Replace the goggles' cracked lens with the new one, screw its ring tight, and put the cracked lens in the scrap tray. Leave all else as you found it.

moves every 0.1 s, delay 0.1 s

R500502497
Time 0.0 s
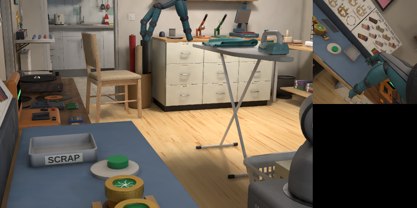C513 R508517469499600503404500473081t513490603i518589604m503590605e598491429

R497503490499503500500t500505501i500495501m500495500
R495507481499508500500
R493512466499516500500i500495501m500495500
R490518452499524500500t500505500i500496500m500495500
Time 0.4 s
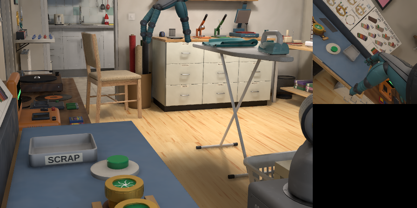C513 R507518466499600502403500477078t513494604i518584605m503585605e600492429

R488523440499531500500t500506501i500497501m500499500
R486525432500535500500t500518501i500489501m500495500
R485527427500537500500t500505501i500498500m500498500
R484527426500538501500t500512500i500492500m500494500
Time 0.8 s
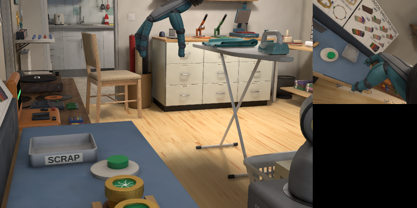C513 R504525450500600502400500509062t513505605i518577607m503581605e606494424

R484528425499539501500t500492499i500505499m500501500
R483528425499539502500t500492499m500501500e471496485
R483528424499539501500e460493491
R481530423499538500500e443490507
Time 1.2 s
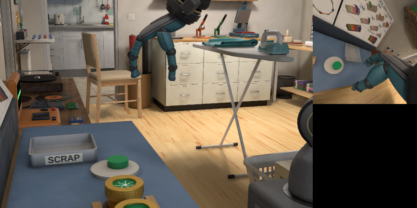C513 R500533428501600502412500548066t513501605i518579606m503580605e605494416

R481529426499535500500e421488540
R483523435498531501500e407495561
R485517444498527502500
R486517448499526502500
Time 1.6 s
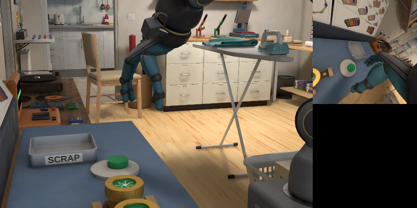C513 R495540407501600501436500577069t513499605i518580605m503581605e584491423

R485523443500529501500
R486528442501530500500
R488532447501528500500e451532470
R491533458501523500500e472523473
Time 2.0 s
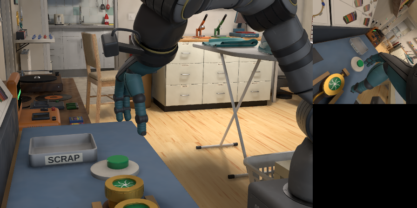C513 R492546391500600500462500592069t513498605i518580605m503581605e554500426

R494532472e490510486
R497527484
R498519492
hold
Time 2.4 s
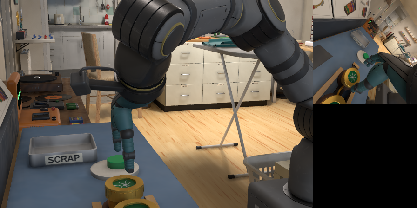C513 R490555383500600501477499597069t513498605i518580605m503581605e546508415

hold
hold
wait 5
R497502497
R497502496
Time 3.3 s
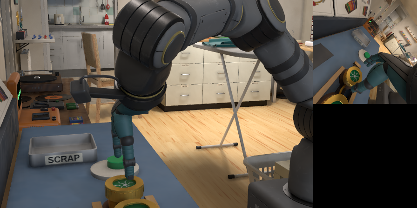C513 R490557383500600501477499597069t513498605i518580605m503581605e546508415

hold
hold
hold
R498508498500515500500m500499500e501498505
R498514498500530500500t500503500i500498500e497506495
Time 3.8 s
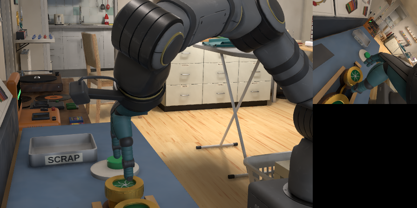C513 R490557383500600501477499597069t513498605i518580605m503581605e545509414

R498520498500543500500t500513501i500492501m500495500e493513487
R497521497500546500500t500502500i500499500m500499500e491515486
R498521497500539500500t500512500i500492500m500495500e493511491
R498519497500528500500t500495499i500502499m500501500e495506498
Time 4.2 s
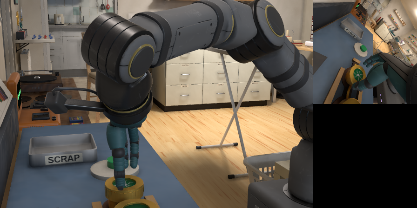C513 R490562383500600500513500599058t513506605i518576606m503578605e543514407

R498514497500516500500
R498509498500508500500t500492499i500505500m500502500
Rt500496500i500502500
hold
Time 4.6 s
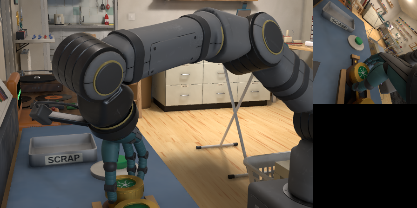C513 R490566383500600500537500593063t513502604i518577605m503578605e542518403

hold
Rt500501500
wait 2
Rt500504500i500495500m500494500
Rt500510500i500489500m500489500
Rt500511500i500488500m500488500
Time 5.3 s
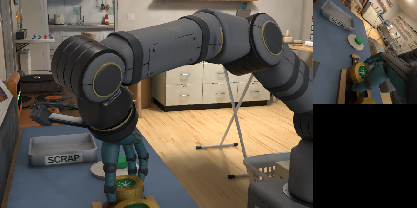C513 R490566383500600500537500593060t513502605i518575605m503575605e542518403

Rt500503500i500499500m500499500
Rt501514499i500492500m500498499
Rt502529495i499482498m500493498
Rt503538490i499475495m500488497
hold
R498501498500488500500t504539488i499472493m501485497e509481514
R498501498500467500500
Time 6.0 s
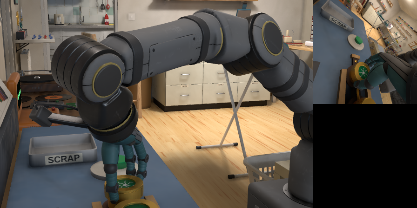C513 R490567383500600500537500593049t512509605i518571605m503570605e542518403

R499501498500446500500
R498501498500432500500t501536489i500473494m501486497
R498501498501425500500t499533491i501476496m501488498
R498501497501423500500t498530493i501478497m501489498
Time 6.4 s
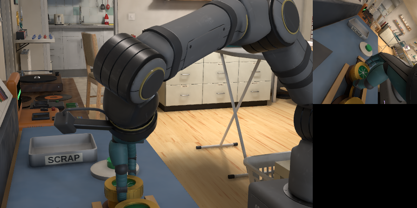C513 R490567383500600499486501599048t514509605i517571605m503569605e549510406

R499501497501423500500t500528494i500481497m501490498
R499501497501423500500t502526495i499482497
R500502497500424500500t504525496i499483498m501491499
R500503496500425499500t504524496i500484498
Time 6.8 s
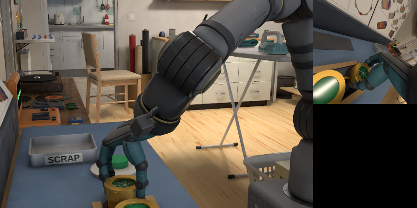C513 R490566383500600500418500557049t510508604i518570605m503570605e562497417

R500504495500430499500
R500504494498440499500t503528495i499481497m501490498
R498503494498448500500t504532493i499477496m500488498
R497502495498452500500t504534491i499475495m500487497
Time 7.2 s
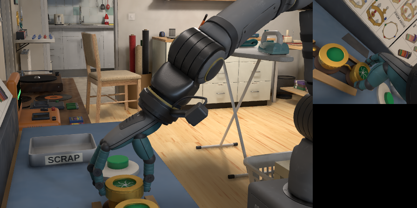C513 R490567383502600500401502487049t511509604i518571605m503570605e575492424

R497502496498453500500m501486497
R497502497499453501500
R498501497499451501500
R498500497499443500500t503533492i499476496m500487498
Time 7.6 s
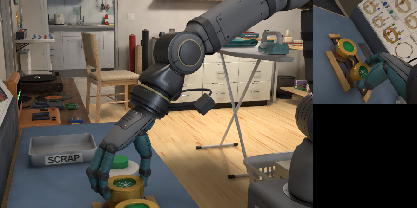C513 R490566383500600501421501439049t513509604i518571605m503570605e576492426

R498500497499434500500t503531493i499477496m500488498
R498500496499427499500t502530493i499478496
R499500497499425499500t502529494i500479497m501490498
R499500497499424499500t501527494i500481497
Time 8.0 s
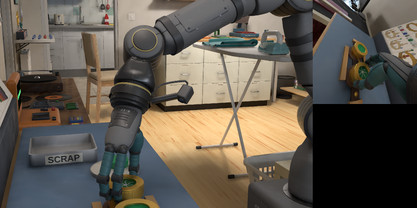C513 R490566383499600501477501403049t513508604i517570605m503569605e566494430

R499501498499424498500t501527495m501491499
R499501498500423498500i500483498m501492499
R499502499500423498500
R499502499501424498500
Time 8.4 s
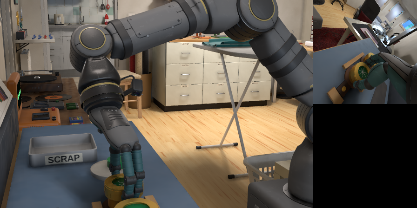C513 R490566382499600500555501416049t513508604i518570605m503569605e547505431

R499502499501429498500t501528495i499482497m500491498
R500502499501449498500t501529494i499480497m500490498
Rt501530494i499479497
Rt501531493i499479496
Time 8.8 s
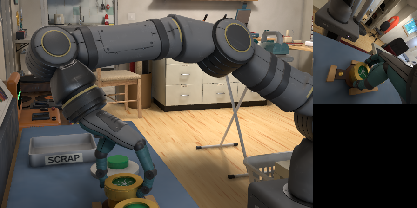C513 R490566382499600499596500471049t513508604i518570605m503569605e534521420

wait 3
Rt501522496i499485498m500492498
Rt500507500i500496500m500498500
Rt500499500i500501500m500501500
R499501499t500499500i500502500m500502500
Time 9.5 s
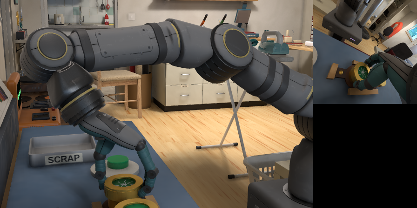C513 R490566382500600500597500476051t513507604i518571605m503570605e533523418

Rt500499500i500502500m500502500
Rt500499500i500502500m500503500
Rt500494500i500506500m500506500
Rt500496500i500505500m500504500
Rt500498500i499502500
Ri499499500
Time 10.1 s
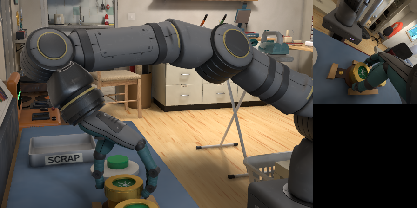C513 R490566382500600500597500476063t513501604i519577605m503576605e533523418

R499501499500505500500t500501500
R499501499500524501500i500499500
R499501499500546501500t500501500
R500501499500563500500
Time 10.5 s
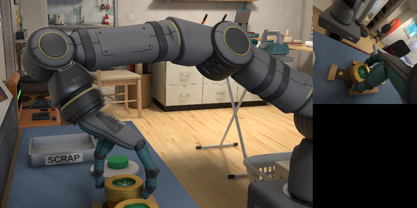C513 R490566382500600500594500466061t513502604i518576605m503576605e533522419

R500501498500572500500
R500501498500576500500
R500501499500577500500
R499501500500577500500
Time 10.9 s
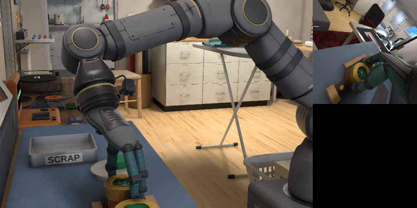C513 R490566382500600501546501411060t513503604i518576605m504575605e544508430

R499502500499577500500
R499502500500577500500
R498503499500575500500
R498503498500568500500
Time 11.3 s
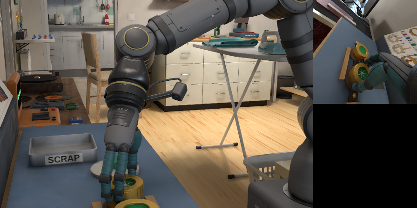C513 R490566382500600501467501406061t513503604i518576605m503576605e563496431

R498502496499562499500
R498502495499557499500
R499503495500553499500
R499503494501549500500
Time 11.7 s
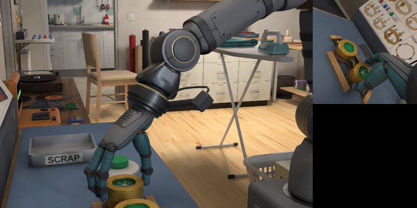C513 R490566383502600499416501446061t513503604i518576605m503576605e575492427

R499503495502548500500
R499501495501555501500
R498500497501562502500
R498500498501569502500
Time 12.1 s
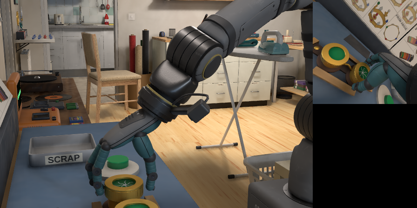C513 R490566383502600500400502496061t513503604i518576605m503576605e576492425

R498500498501573502500
R498501498501576502500
R499502498501577501500e454524479
R499502498501577500500
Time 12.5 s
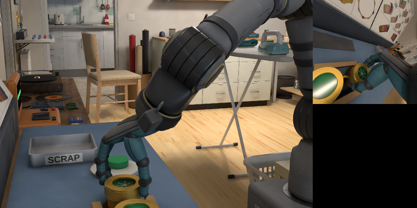C513 R490565383500600499425501566061t513503604i518576605m503576605e565496418

R500502497501577499500
R499502497501576499500
R500502497501575499500
R499502497501557499500
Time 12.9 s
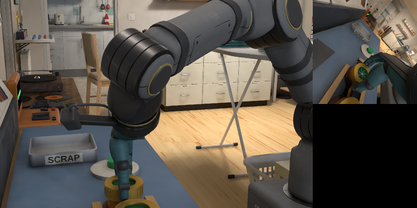C513 R490565383499600499497501600061t513503604i518576605m503576605e550508407

R499502497501535499500
R499502497
hold
hold
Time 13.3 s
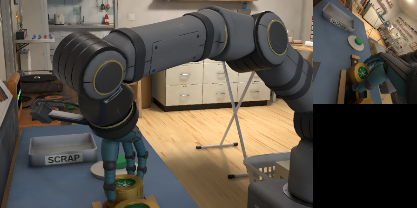C513 R490566383500600500537500593061t513503604i518576605m503576605e543517402

hold
Rt500502500i500499500m500498500
Rt500505500i500495500m500495500
Rt500505500
Rt500505500i500495500m500495500
Rt499500500i499500500m500495500
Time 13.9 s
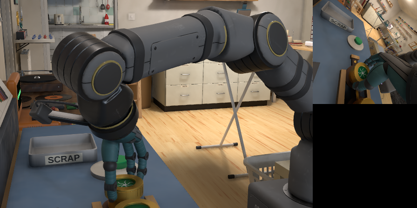C513 R490566383500600500537500593053t513506604i518572605m503572606e543518402

Rt500511500i500493500m500496499
Rt501527496i499483498m500492498
Rt503540489i500474495m501487497
R498501497500499500500t503540489
R499501498500482500500t503540488i499473494m501485497
R499501498500460500500t503538489i498474495
R499501498500441500500t502534491i499477496m500486497e532452536
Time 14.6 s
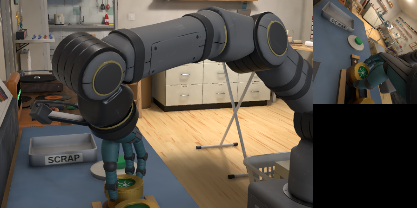C513 R490566382500600500534500594049t513509605i519571605m504571605e543517402

R499501498500430499500t502529493i499480497m500489498
R499501498500426500500t501524496i499484498m500491499
R499501498501424500500t501519497i499487499m501493499
R499502498501424500500t501517498i500489499
